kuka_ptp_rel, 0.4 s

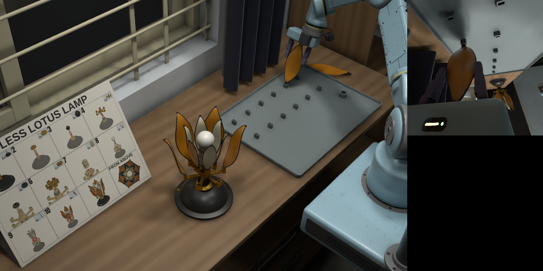R joints 52 67 29 67 -32 73 -140, 567 -340 115, -1 35 -94, -100 1 1, 53. Torso joints 532. Base. Camera -196 982 1139, 49 -55 -67, -73 -68 2

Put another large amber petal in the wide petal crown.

PTP_REL {A1 0.68, A2 -8.33, A3 1.07, A4 9.05, A5 2.48, A6 -1.98, A7 5.09}
GRIP(43.9)
